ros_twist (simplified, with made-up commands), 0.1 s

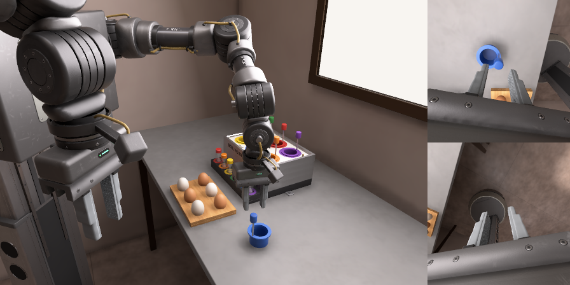R 419 -300 1186, 0 0 -100, -9 -100 0, 33. L 556 103 954, 0 0 -100, -87 -48 0, 36. Base. Camera 668 -573 1459, -28 86 -43, 95 30 -2

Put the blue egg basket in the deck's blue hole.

right_twist: {linear: {x: 0.000, y: 0.000, z: 0.000}, angular: {x: 0.00, y: 0.00, z: 0.00}}
right_gripper: {position: 0.033}
left_twist: {linear: {x: 0.002, y: -0.001, z: -0.126}, angular: {x: 0.00, y: 0.00, z: 0.00}}
left_gripper: {position: 0.036}
cmd_vel: {linear: {x: 0.000, y: 0.000}, angular: {z: 0.00}}
